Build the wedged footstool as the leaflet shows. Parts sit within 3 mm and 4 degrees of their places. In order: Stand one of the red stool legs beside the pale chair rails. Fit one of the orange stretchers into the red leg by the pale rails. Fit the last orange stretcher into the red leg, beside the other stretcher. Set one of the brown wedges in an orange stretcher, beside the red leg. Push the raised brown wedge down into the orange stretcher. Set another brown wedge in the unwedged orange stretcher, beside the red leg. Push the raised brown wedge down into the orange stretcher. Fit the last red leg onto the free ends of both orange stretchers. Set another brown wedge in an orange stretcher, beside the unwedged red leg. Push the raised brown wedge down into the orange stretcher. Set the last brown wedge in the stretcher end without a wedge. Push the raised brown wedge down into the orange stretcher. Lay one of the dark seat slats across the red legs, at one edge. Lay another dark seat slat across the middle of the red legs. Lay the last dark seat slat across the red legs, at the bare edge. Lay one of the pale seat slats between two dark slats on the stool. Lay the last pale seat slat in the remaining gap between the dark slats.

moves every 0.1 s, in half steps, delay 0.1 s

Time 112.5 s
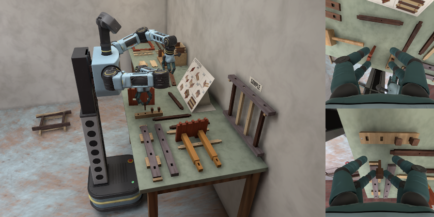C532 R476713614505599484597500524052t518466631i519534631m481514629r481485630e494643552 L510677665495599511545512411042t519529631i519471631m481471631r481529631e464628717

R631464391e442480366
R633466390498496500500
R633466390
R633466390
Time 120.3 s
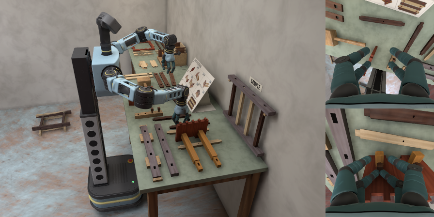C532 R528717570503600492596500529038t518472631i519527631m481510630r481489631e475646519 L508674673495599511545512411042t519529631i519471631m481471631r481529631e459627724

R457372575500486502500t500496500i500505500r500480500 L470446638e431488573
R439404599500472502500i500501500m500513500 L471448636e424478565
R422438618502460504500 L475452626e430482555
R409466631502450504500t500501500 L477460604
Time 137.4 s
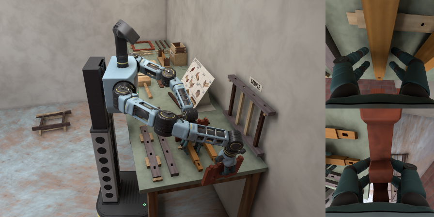C532 R572723472493598519537520409011t518487629i519514630m481514630r481487630e501654474 L540740527506598480596500528043t519529631i519470631m481470631r481530631e508661605

Lt500488500i500512500m500512500r500488500
Li500504500m500506500r500496500
Lt500498499i500501500m500502499r500499500
Lt500488495i500517494m500519493r500484494
Lt500478490i500532485m500533484r500469485
Lt500474487i500537479m500539478r500464480
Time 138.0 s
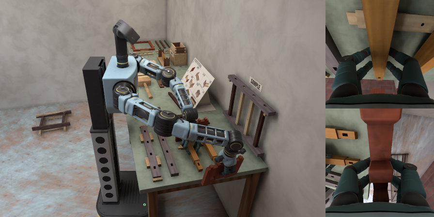C532 R572723472493598519537520409011t518487629i519514630m481514630r481487630e501654474 L540740527506598480596500528024t519520631i519479631m481479631r481520630e508661605

R493492515496500498500 L496494504498500498500t500474487i500537479m500539477r500464480
R486486535490502497500 L496490504496500498500
R478484562483502493500 L496488506494500496500t500474487i500538478r500464479
R470488588477502492500e474472470 L495484508492500497500m500539476
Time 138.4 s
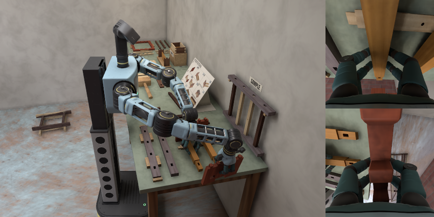C532 R571722477495599513536514408011t518487629i519514630m481514630r481487630e499652471 L540740527507597478596499528023t519519630i519480631m481480631r481519630e508660606

R467500597479500491500 L495484508490500497500
R470516590486500495500 L495482508490500497500
R475528572492500497500 L497484508490498497500
R482534553 L497484508490498497500
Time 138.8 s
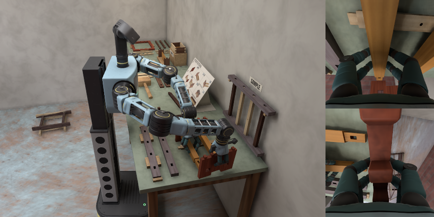C532 R567725490498600505536505407011t518486629i519514630m481514630r481487630e496650468 L540738528509596473596499528023t519519630i519480631m481480631r481519630e511659611

R486528535 L494486506490500497500
R489516521 L495484508490500497500
L495484508492500497500
Rt500523489r500538472 L495484508492500497500
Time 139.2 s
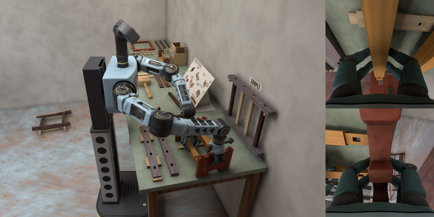C532 R566728493498600504536505407011t518486629i519514630m481514630r481487630e496651469 L540736529510594469596499528023t519519630i519480631m481480631r481519630e513657615

R496496502 L494486506492500499500
hold
hold
hold
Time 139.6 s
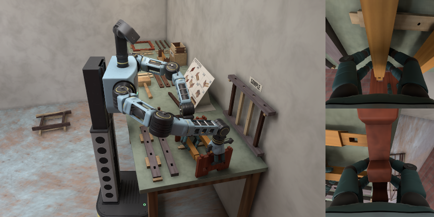C532 R566728493498600505536505407011t518486630i519513630m481514630r481487630e496651469 L540735529511593465596500528023t519519630i519480631m481480631r481519630e513656617

hold
R495498508502500500500 Li500538477m500540476r500463478
R493500517504500502500
R493500519
R493498519
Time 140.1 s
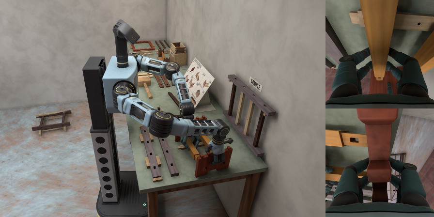C532 R566729494498600506536506407011t518486630i519513630m481513629r481486630e496651469 L540735529511593465596500528023t519519630i519480631m481480631r481519630e513656617

R493496513
R490494507
R488490503
R486486501
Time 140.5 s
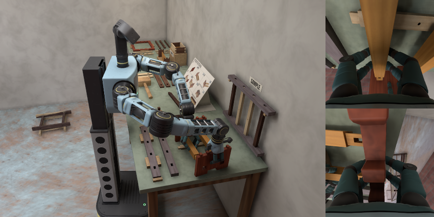C532 R565729496497600506536507407011t518486630i519513629m481513629r481486630e496651468 L540735529510593465596500528023t519519630i519480631m481480631r481519630e513656617

R488486505
R493490509
R497498512
R503504514
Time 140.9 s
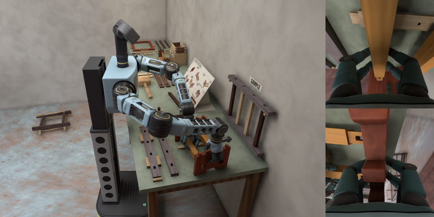C532 R564728496497600506536507407011t518486630i519513629m481513629r481486630e495651468 L540735529511593465596500528023t519519630i519480631m481480631r481519630e513656617

R503504514498502500500
R501500512
R495494508
R490490505
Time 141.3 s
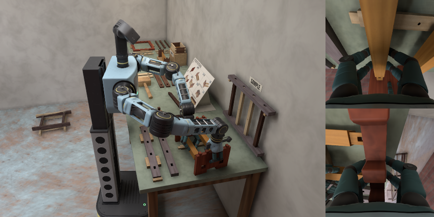C532 R565729498497600506536506407011t518486630i519513629m481513629r481486630e496651469 L540735529510593466596500528023t519519630i519480631m481480631r481519630e513656617

R488486503498500498500
R486484501
R488486503498502498500t500524488i500463473m500462472r500539471
R490490505498504498500
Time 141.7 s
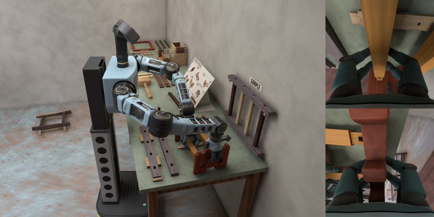C532 R563727498498600505535505407011t518486630i519513629m481513629r481486630e495651468 L540735529510593465596500528023t519519630i519480631m481480631r481519630e513656617

R493496511496506498500
R495498514494508498500
R497500518492508497500
R497500518492510497500
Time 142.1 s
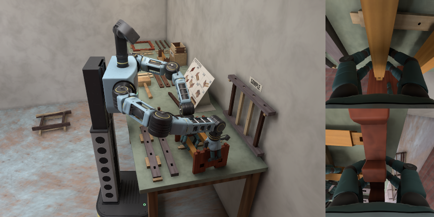C532 R563727499499600502532502405011t518486630i519513629m481513629r481486630e495650468 L540735529510593465596500528023t519519630i519480631m481480631r481519630e513656617

R497498514
R497496510496504498500
hold
hold
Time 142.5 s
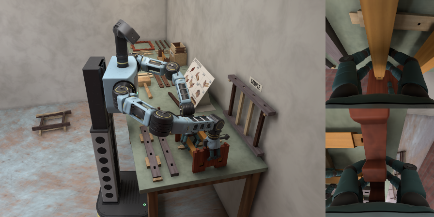C532 R563728500500600499529499404011t518486630i519513629m481513629r481486630e496650469 L540735529510593465596500528023t519519630i519480631m481480631r481519630e513656617

hold
R493496515
R488496529498502498500
R485498541
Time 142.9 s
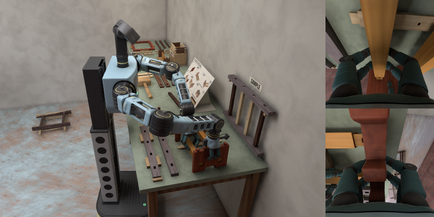C532 R562728502500600499529499404011t518486630i519513629m481513629r481486630e496650469 L540735529510593466596500528023t519519630i519480631m481480631r481519630e513656617

R483496547 Lt500475488i500539476m500540475
R483496547e513492511
R483496545
R485498537
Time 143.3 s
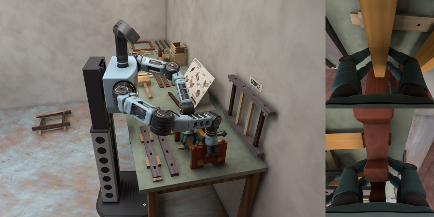C532 R561728508501600498528497404011t518486630i519514629m481514629r481487630e498649470 L539735530510593466596500529023t519519630i519479631m481480631r481519630e514656617

R486498533
R490502523502500502500 L500498498
R491504517504498502500t500526484m500461473r500537473 L502498496502500500500
R491504513 L502498494t499474487i500539477m500540476
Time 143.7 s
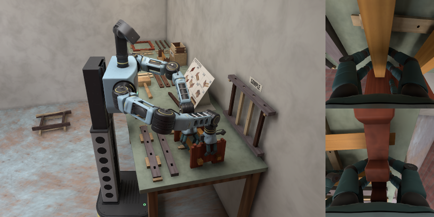C532 R560728510501600498528497404011t518487630i519515630m481515630r481488630e499649471 L539735530510594466596500529023t519518630i519479631m481480631r481519630e514656618

Lr500462477
R489500511504500502500 L502496494500502498500m500540475
Li500540476
hold
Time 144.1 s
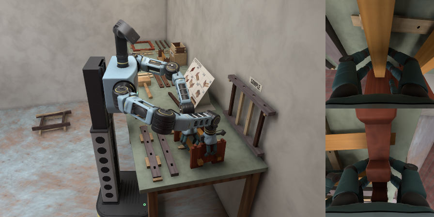C532 R560729510501600499528498404011t518488629i519515630m481515630r481488630e499650471 L539736530510594467596500529023t519518630i519479631m481480631r481519630e513656617

R491498513
hold
Lt500473487
hold
